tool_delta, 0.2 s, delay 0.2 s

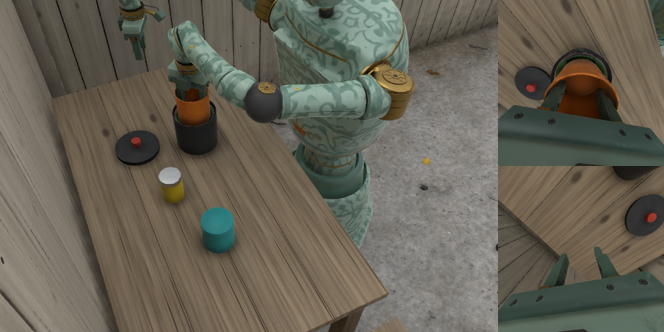R -333 895 1229, 0 100 0, -3 0 -100, 49. L -161 928 1032, 0 100 -1, 92 0 -39, 56. Base. Camera 1090, 0 76 65, 100 0 0

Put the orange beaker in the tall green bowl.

R500500500500500500500 L500500555500500500503
